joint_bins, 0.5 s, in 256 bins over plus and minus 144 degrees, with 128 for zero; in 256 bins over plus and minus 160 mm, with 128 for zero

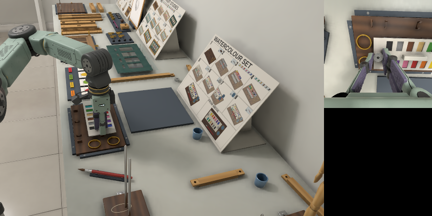R joints -79 93 79 138 80 95 119, 541 53 52, 0 0 -100, -2 100 0, 23. Torso joints 568. Base. Camera 460 -692 667, 30 76 -58, 94 -32 7

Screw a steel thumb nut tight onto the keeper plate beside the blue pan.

128 128 128 128 128 129 135 30 128 128 128 128
